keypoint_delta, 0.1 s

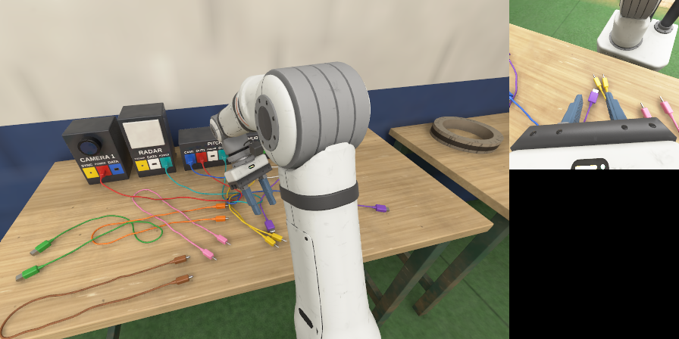R 25 456 438, 42 78 -47, -74 0 -67, 43. Base. Head -12 38. Camera 530, 0 61 79, 100 0 0

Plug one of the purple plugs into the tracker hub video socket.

R513516496496500489490500496 B500500500 E500500
